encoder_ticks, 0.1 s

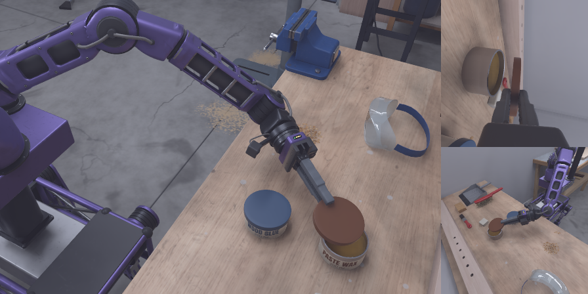R joints -38 60 -14 69 -85 57 36, 749 177 93, 79 -58 -22, 18 -12 98, 10. Torso joints 84. Camera 807 -361 746, -33 62 -71, 88 47 0
1613,2735,1892,2832,1086,2701,2461,10,84

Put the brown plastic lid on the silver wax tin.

1625,2764,1898,2777,1098,2703,2433,7,85
